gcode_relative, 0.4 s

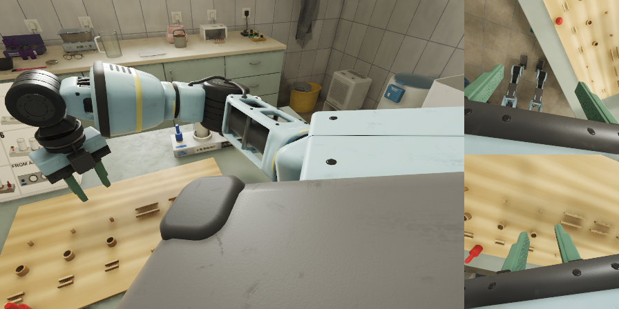R 521 -288 132, -1 -1 -100, -31 -95 1, 40. L 431 -34 317, 0 0 -100, 0 -100 0, 110. Base. Head -70 40. Camera 130 -80 500, 26 -72 -64, -94 -34 0

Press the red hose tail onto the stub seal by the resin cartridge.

T1 G91 G1 X1.4 Y95.7 Z-8.4 A-0.2 B0.2 C-8.0 S39.8
